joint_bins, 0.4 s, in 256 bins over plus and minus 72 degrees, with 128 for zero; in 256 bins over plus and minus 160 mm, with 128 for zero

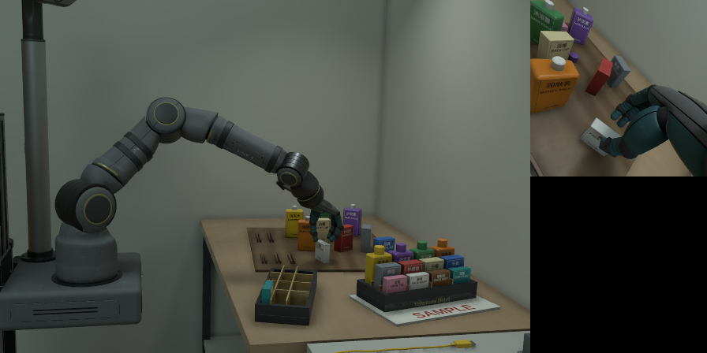R joints -32 42 -42 85 69 39 -48, 621 91 70, -2 18 -98, 98 20 2, 27, tips 12 20 105, 18 60 105, 3 59 105. Torso joints 517. Base. Camera 170 -1405 470, 19 97 -16, 98 -19 2

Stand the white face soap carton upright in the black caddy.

130 130 131 129 131 126 125 86 128 128 128 128 128 128 128 128 128 128 128 128 128
